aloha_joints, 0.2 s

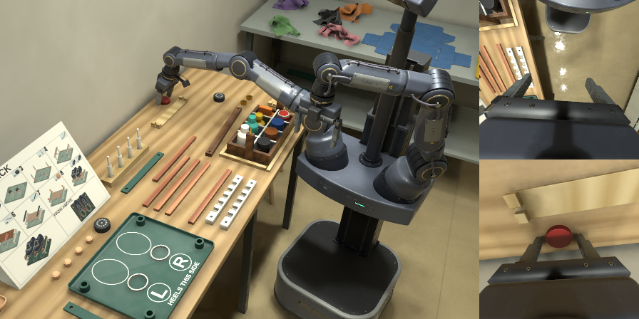R joints 83 52 7 28 -10 65 2, 153 -888 18, 3 -27 -96, 99 13 0, 71. L joints -45 33 10 64 -17 100 54, 371 -72 321, 0 0 -100, 0 100 0, 110. Torso joints 448. Base. Camera 1483 401 1175, -65 -43 -63, -58 81 5
[-0.793, 0.568, 0.166, 1.119, -0.295, 1.746, 0.937, 1.00, 1.452, 0.906, 0.118, 0.481, -0.169, 1.130, 0.043, 0.64, 0.448, 0.000, 0.000, 0.000]

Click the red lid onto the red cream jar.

[-0.793, 0.567, 0.166, 1.119, -0.295, 1.746, 0.937, 1.00, 1.451, 0.911, 0.117, 0.480, -0.170, 1.128, 0.044, 0.28, 0.448, 0.000, 0.000, 0.000]
